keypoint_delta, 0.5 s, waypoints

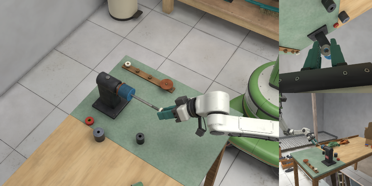R 44 1109 723, -77 60 24, -53 -38 -76, 24. Base. Camera 1256, -3 80 59, 100 4 0

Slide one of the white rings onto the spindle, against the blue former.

R450500536487491481513509518
